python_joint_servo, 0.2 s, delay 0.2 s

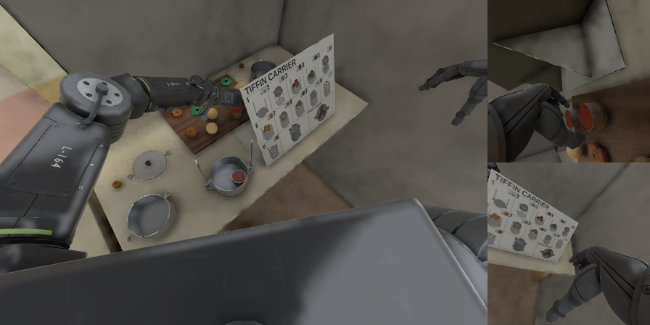R joints -66 63 94 127 90 -81 10, 322 -467 336, 0 0 -100, 100 0 0, 81, tips 13 -11 103, 18 89 104, 3 90 105, -11 90 102, -24 88 86. L joints 85 2 -131 51 5 20 44, 647 -70 78, 60 -17 -78, 27 96 0, 34, tips 13 -7 104, 13 -71 105, 5 -37 62, -8 -33 55, -18 -33 50. Torso joints 762. Base. Camera 116 -13 612, 45 -8 -89, -17 -98 0
right.servo_j([-1.144, 1.095, 1.645, 2.210, 1.579, -1.414, 0.166])
right.gripper.move(0.081)
right.move_thumb(0.013, -0.011, 0.103)
right.move_index(0.018, 0.089, 0.104)
right.move_middle(0.003, 0.090, 0.105)
right.move_ring(-0.011, 0.090, 0.102)
right.move_little(-0.024, 0.088, 0.086)
left.servo_j([1.489, 0.040, -2.282, 0.887, 0.079, 0.341, 0.761])
left.gripper.move(0.034)
left.move_thumb(0.013, -0.007, 0.104)
left.move_index(0.013, -0.071, 0.105)
left.move_middle(0.005, -0.037, 0.062)
left.move_ring(-0.008, -0.033, 0.055)
left.move_little(-0.018, -0.033, 0.050)
torso.move(0.762)
base.move(0.000, 0.000, 0.000)

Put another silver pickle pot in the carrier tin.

left.servo_j([1.465, 0.032, -2.269, 0.848, 0.065, 0.362, 0.745])
left.move_middle(0.005, -0.036, 0.062)
left.move_little(-0.017, -0.033, 0.049)
